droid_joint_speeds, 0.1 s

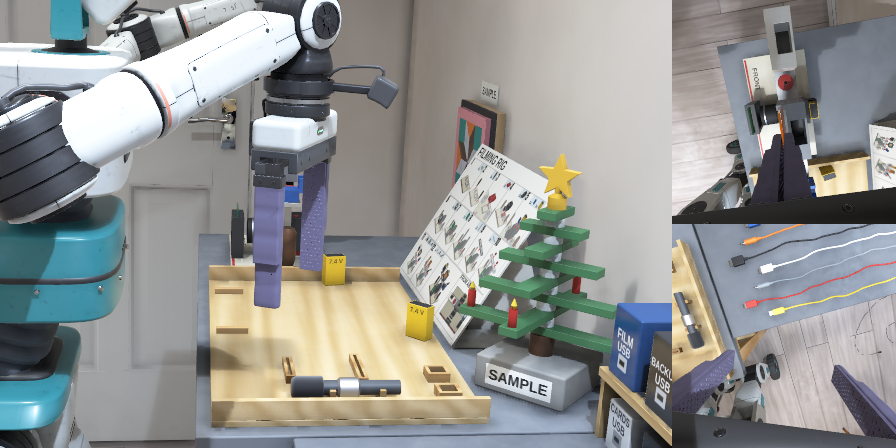R joints 133 82 -105 117 -71 111 -117, 330 -389 253, 0 0 -100, -42 -91 0, 128. L joints 142 73 -123 75 -81 110 -93, 406 555 277, 0 0 -100, 100 -4 0, 2. Torso joints 382. Base. Camera 219 -1315 535, 16 96 -24, 99 -15 5

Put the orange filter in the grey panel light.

[0.00, 0.00, 0.00, 0.00, 0.00, 0.00, 0.00, 0.00, -0.03, 0.04, 0.00, 0.05, -0.01, -0.04, 0.01, 1.00, 0.000, 0.000, 0.000, 0.00]
